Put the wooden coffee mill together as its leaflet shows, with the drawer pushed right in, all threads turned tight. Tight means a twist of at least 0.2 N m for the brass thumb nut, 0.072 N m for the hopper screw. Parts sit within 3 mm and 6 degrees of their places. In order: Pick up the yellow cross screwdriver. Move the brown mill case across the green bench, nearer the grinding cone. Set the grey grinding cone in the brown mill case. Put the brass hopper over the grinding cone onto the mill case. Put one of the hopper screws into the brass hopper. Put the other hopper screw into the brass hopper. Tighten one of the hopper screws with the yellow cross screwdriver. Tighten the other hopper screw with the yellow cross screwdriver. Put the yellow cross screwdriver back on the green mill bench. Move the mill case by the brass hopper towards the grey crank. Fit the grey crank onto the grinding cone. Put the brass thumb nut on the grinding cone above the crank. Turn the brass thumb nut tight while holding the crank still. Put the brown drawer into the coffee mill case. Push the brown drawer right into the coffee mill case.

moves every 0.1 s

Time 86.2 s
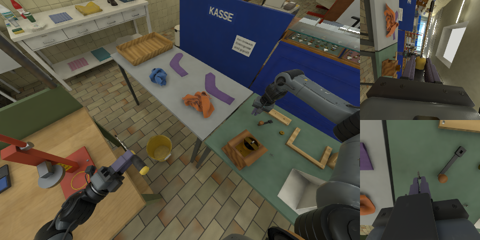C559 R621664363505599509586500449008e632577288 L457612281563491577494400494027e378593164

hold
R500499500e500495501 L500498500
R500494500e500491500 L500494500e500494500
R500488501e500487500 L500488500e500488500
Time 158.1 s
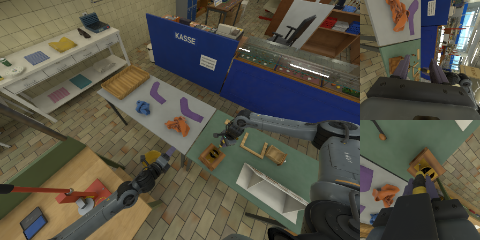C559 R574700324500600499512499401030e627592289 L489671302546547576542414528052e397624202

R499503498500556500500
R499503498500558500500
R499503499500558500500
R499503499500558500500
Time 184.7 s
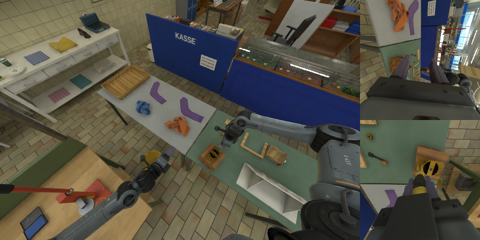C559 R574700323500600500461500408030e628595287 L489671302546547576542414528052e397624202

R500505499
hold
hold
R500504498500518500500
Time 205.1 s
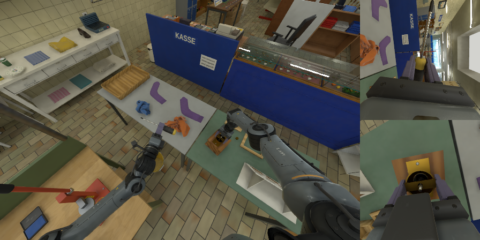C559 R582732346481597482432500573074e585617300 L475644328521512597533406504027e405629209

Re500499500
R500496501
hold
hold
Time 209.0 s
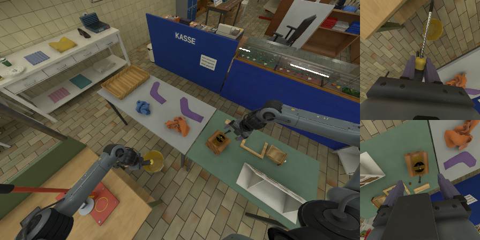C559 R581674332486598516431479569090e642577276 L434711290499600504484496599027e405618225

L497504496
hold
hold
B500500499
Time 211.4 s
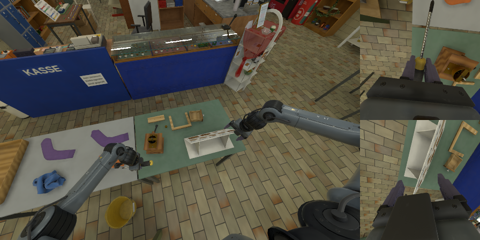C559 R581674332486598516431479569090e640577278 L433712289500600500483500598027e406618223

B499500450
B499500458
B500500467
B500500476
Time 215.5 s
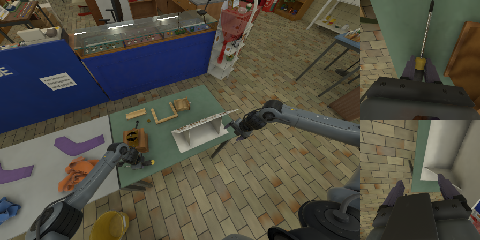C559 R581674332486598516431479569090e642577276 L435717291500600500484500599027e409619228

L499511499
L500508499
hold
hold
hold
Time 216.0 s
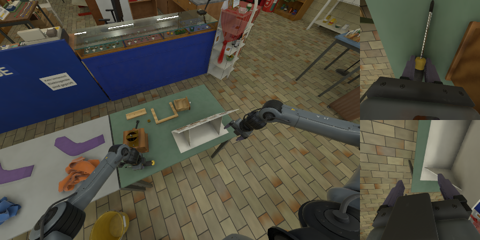C559 R581674332486598516431479569090e642577276 L435720291500600500484499599027e411620228

hold
L500500500500500500521
hold
hold
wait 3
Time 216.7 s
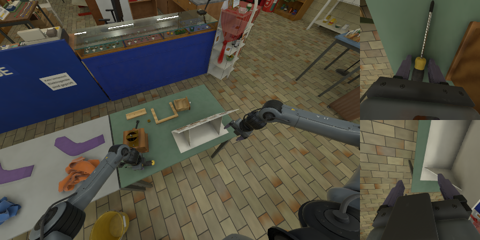C559 R581674332486598516431479569090e642577276 L435720291500600500484499599048e411620228

hold
hold
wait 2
R506489499 L500487500
R513476498 L500474500500500499500
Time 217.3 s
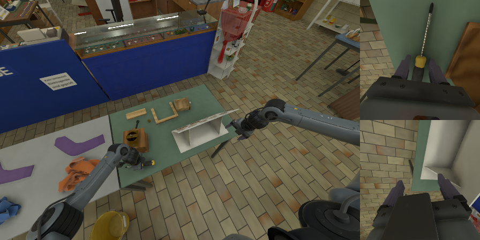C559 R582672331486598516431479570090e642575275 L435718291500600500485500599048e410619228

R519465498 L502467499500499496500
R522459497 L505464495501496492500e479486490
R522458497 L511457492504491483500e468484477
R520461497 L516450489506488475500
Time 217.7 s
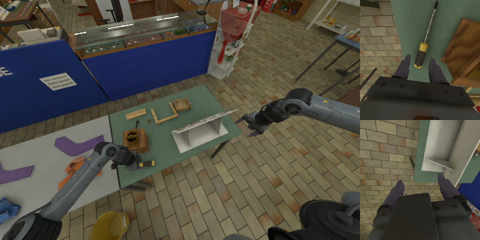C559 R592653330486598517431478569090e646562266 L439698289518598506475498597048e400614222

R517468497 L516445489508487471500
R514475497 L516442494511487470500
R510482499 L516439498513488471500
R506489499 L515437500515488471500
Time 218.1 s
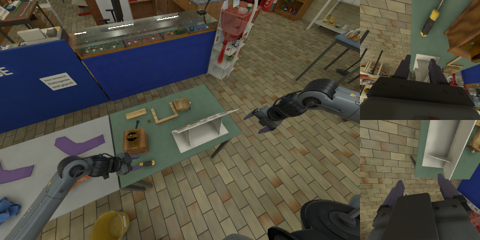C559 R598643330486598516431478570090e648555260 L446672286554579530456496590048e387612199

R503494500 L514436501516488471500
L513435501518489472500
R500500500 L512434500519488473500
L511435498519488473500
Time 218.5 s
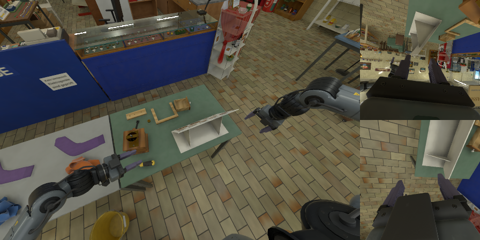C559 R598642329486598516431479569090e648554259 L451646286570547554441495580048e384612176

L511437495519489474500
L510441493518489477500
L508451491515490480500
L506461491512492484500
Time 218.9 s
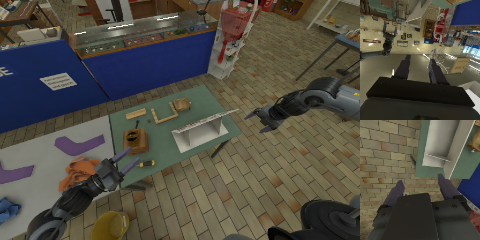C559 R598642329486598516431479569090e648554259 L456619283568503573427499568048e386612159

L503472493509494489500
L502482495506495492500
L501492497
hold
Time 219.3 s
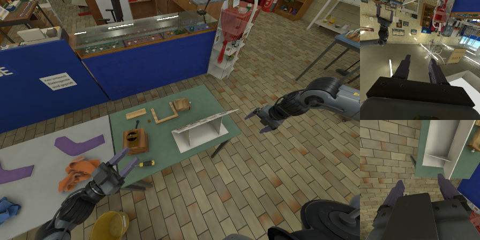C559 R598642329486598516431479570090e648554259 L457613281564492577423501564048e388613154

L499500501501500500500
hold
B500500501
B500501508
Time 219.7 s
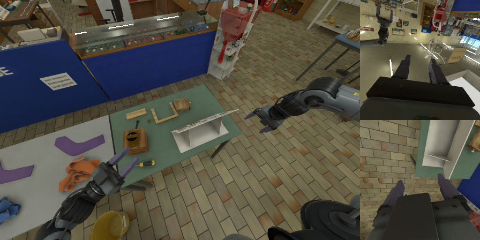C559 R598642329486598516431479569090e648554259 L457613281564491577423500564048e389613155

B501503521
B502506535
B502508548
B502510558
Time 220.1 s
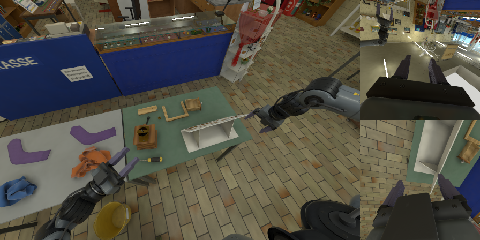C559 R598642329486598516431479569090e648554259 L457613281564491577423500564048e389613154

B503511565
B503511569
B503511571
B503511568
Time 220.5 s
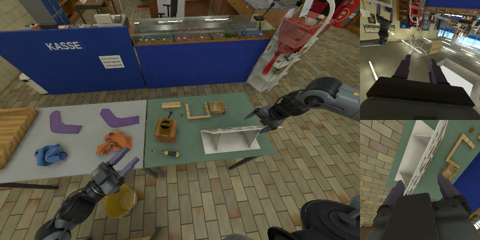C559 R598642329486598516431479569090e650554256 L457613281564491577423500564048e388613158

B503511563
B502509554
B501507543
B501505531
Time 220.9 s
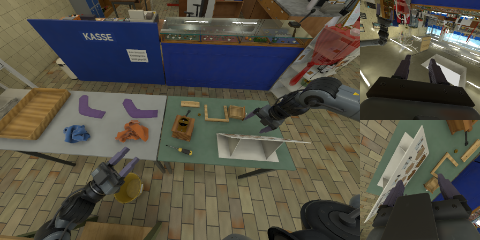C559 R598642329486598516431479570090e649554258 L457613281564491577423500564048e388613156

B501502516
B501501508
B502502513
B503503527
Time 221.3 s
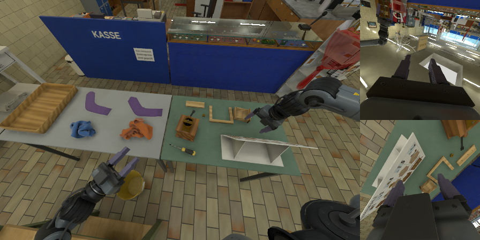C559 R599642329486598516431479570090e648554259 L457613281564491577423500564048e388613154

B505505541
B506507553
B507508562
B508508568
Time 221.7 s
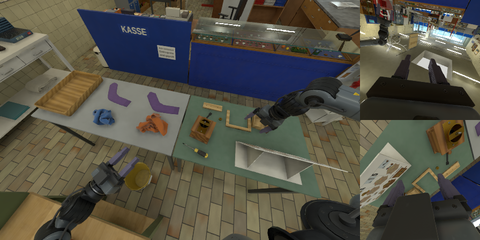C559 R598642329486598516431479569090e648554259 L457613281564491577423500564048e389613154

B508509570
B508509570
B507508567
B506507560
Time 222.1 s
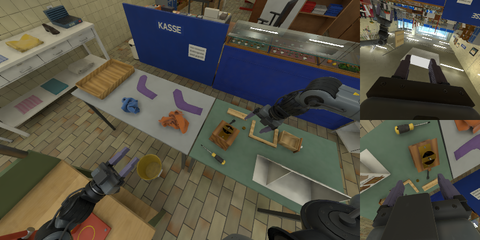C559 R598642329486598516431479569090e650554256 L456613281564491577423500564048e388613157

B506506551
B505505539
B503504526
B501502512
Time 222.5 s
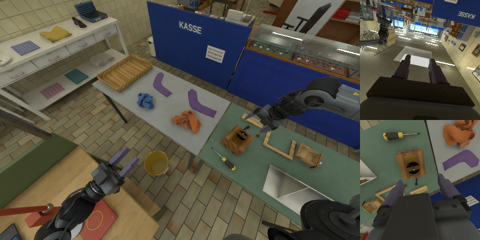C559 R598642329486598516431479570090e649554259 L457613281564491577423500564048e389613155

hold
hold
hold
hold
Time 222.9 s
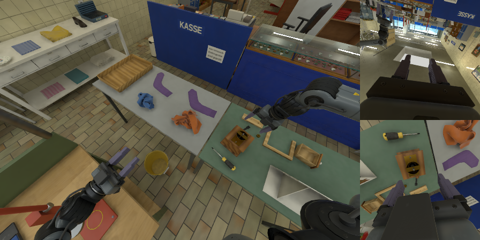C559 R598642329486598516431479570090e648554259 L457613281564491577423500564048e389613154

R505507510502501505460
R511515521505503510460
R516523530507504517460
R519527537508504523500
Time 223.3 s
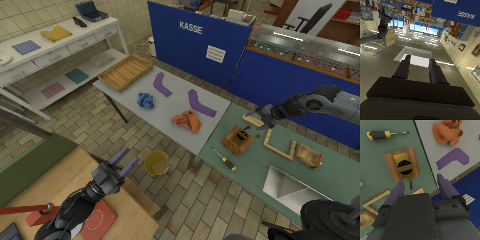C559 R603650340468592524440461570080e648555258 L457613281564491577423500564048e389613154

R523529540508504527460
R523529539507502529461
R522527532505499527500
R520526526502498525500
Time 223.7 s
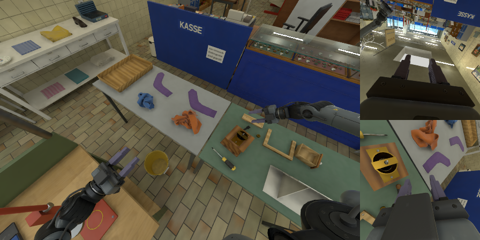C559 R613662355434569530463436567043e647566266 L457613281564491577423500564048e389613154

R520527521499498519500
R520531515496498509500
R520534513494498503500
R519536511493500494500
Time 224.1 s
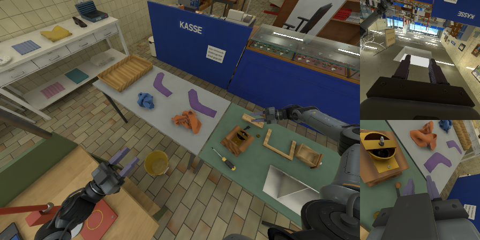C559 R621674361425561524470436570034e637586280 L457613281564491577423500564048e389613155

R517537509492504481500
R518534507492506472500
R518530505492506469500
R517526503493507469500
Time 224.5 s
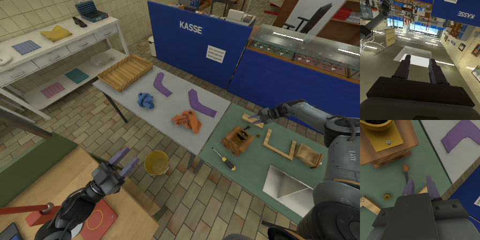C559 R629690365458589519455461580034e630587288 L457613281564491577423500564048e389613154

R516524502494507469500
R515521502494507470500
R513517502495506472500
R511514502497505475500
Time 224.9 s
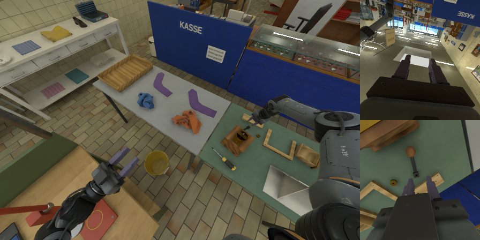C559 R635699366500599515451487586034e625586294 L457613281564491577423500564048e389613154

R509511501497505479500
R506508501498504484500
R504505501499502489500
R503502500499501494500
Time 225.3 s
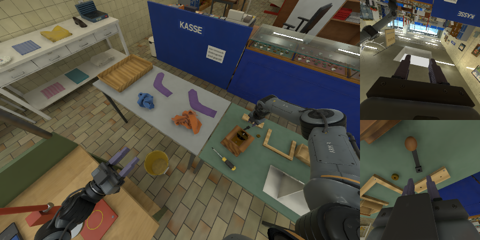C559 R638702367522597512454499589034e618589298 L457613281564491577423500564048e389613154

hold
R500500500500500499500
hold
hold
hold
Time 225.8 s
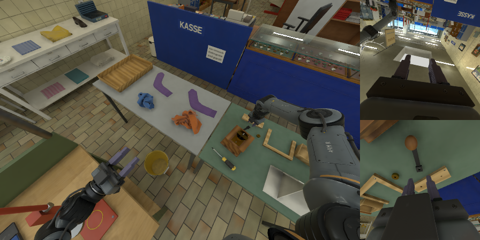C559 R638702367523597512454500589034e617589299 L457613281564491577423500564048e389613154

hold
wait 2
R503513501
R505525501
R504528501499499500500
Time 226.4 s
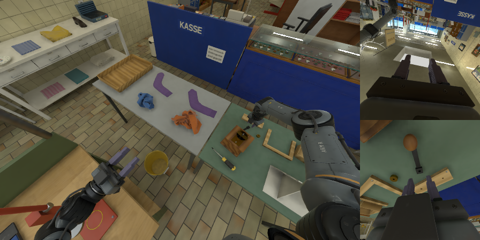C559 R639707367523597512454500589034e613594300 L457613281564491577423500564048e389613154

R504525502
R504521502500499500500
R504517500
R503514501
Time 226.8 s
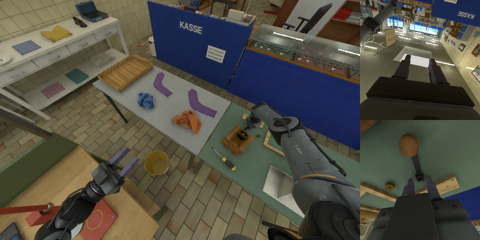C559 R641717367523597511453501588034e602607301 L457613281564491577423500564048e389613155

R501511501
R499506501
hold
R501500501
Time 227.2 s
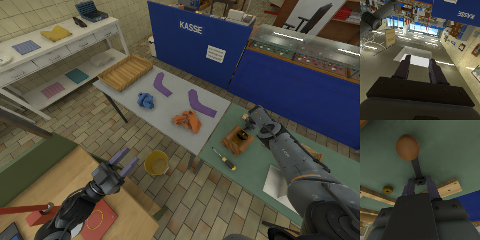C559 R641720368523597511453501588034e596614299 L457613281564491577423500564048e389613155

R500500500501500500466
hold
hold
hold
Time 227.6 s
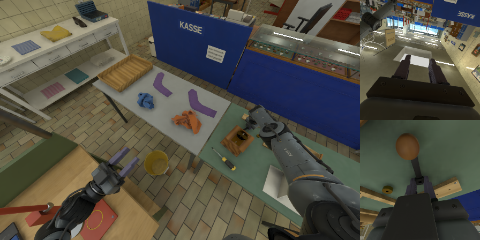C559 R641720368523597512453500588022e597613299 L457613281564491577423500564048e389613154

hold
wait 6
R501500500
hold
hold
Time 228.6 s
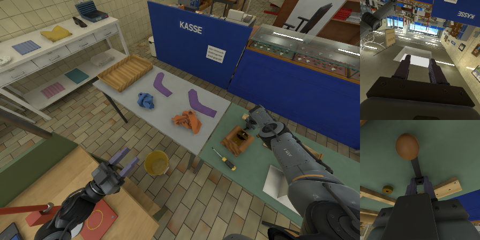C559 R641720368523597512453500588022e597613299 L457613281564491577423500564048e389613154

hold
R500494500e502496502
R500488501e504492503
R501486500e507490503
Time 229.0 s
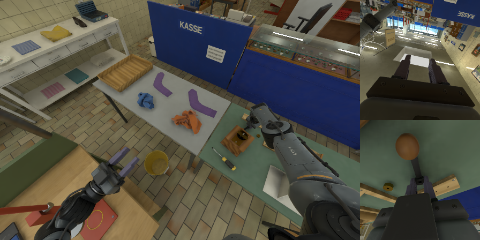C559 R641717368523597513453499588022e598611300 L457613281564491577423500564048e389613154

R500487497499500500500e519487499
R499482497499499500500e539480493
R498470501500497501500e547475488
R498463502500494501500e542473487
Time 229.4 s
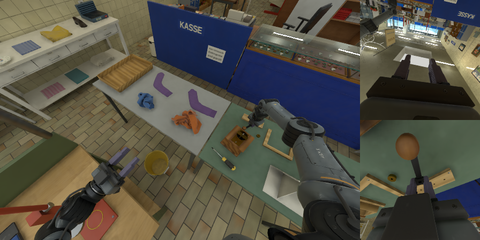C559 R641707368523597513450501587022e613603297 L457613281564491577423500564048e389613154

R493460500498484502500e537470485
R487459496497474502500
R485461494498470501500
R483466492499469501500
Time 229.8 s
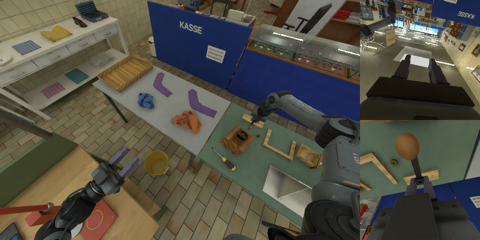C559 R637691366517597517424502565022e629589289 L457613281564491577423500564048e389613154

R481470490499469501500
R480474488500468501500
R479479486500468501500
R478482484500469500500
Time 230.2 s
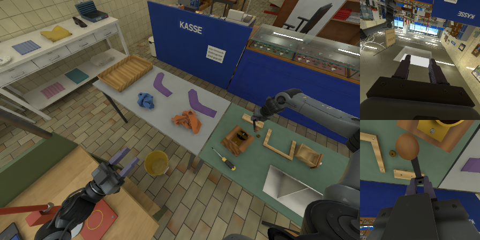C559 R627677360506597523401502516022e638579280 L457613281564491577423500564048e389613154

R477485483501469500500
R477488481501468501500
R477491478500468501500
R477493477500469501500
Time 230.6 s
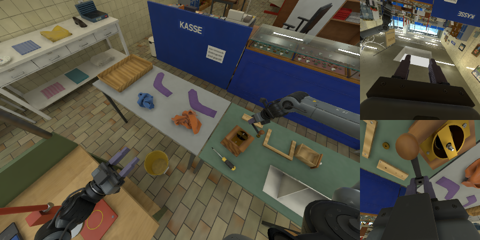C559 R617672351494597525405502468022e644572272 L457613281564491577423500564048e389613154

R477496476500469501500
R478498475499469501500
R479499475499471501500
R482500477499474501500
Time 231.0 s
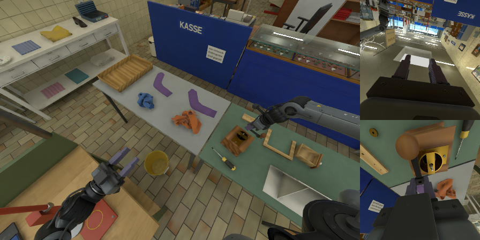C559 R607671340483597519430501429022e646568268 L457613281564491577423500564048e389613154

R486502480499479501500
R489502484499483501500
R492501489499488500500
R495500493499493500500
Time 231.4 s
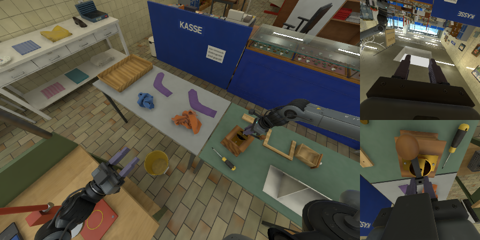C559 R603672334478597514447500415022e647567267 L457613281564491577423500564048e389613155

R497500497499496500500
hold
R500500500
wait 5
R501506500
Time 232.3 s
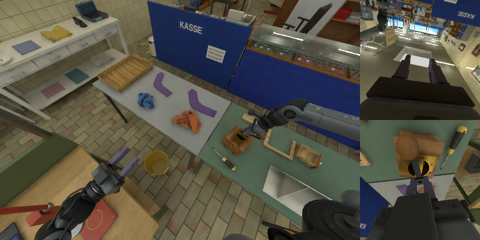C559 R602672333478597512450499413022e647567267 L457613281564491577423500564048e389613154

R501511500
R500508500501500500500
hold
hold
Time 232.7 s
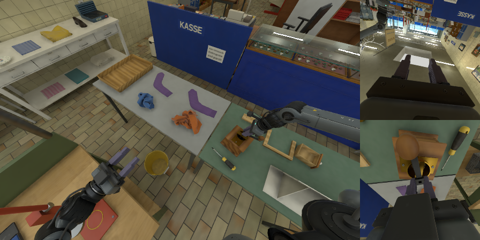C559 R602675333478597513450500413022e646568268 L457613281564491577423500564048e389613154

hold
R500500500
hold
R500501500
R500503500
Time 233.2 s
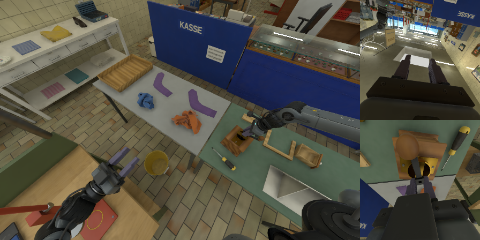C559 R602676333478597513450500413022e646568268 L457613281564491577423500564048e389613154

R500505500
R501506500
R501506500
R500506500
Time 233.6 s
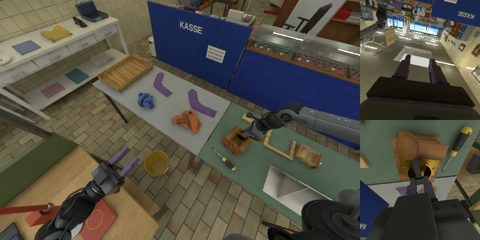C559 R603678333478597513450500413022e646569268 L457613281564491577423500564048e389613154

R499505500
R500505500
R500506500499500500500
R500500500500500500500
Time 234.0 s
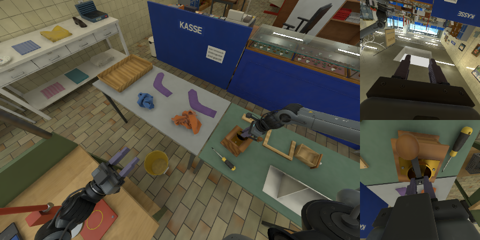C559 R602679333477597512450499413022e645570269 L457613281564491577423500564048e389613154

hold
R500500500
hold
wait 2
R500500500499501499500
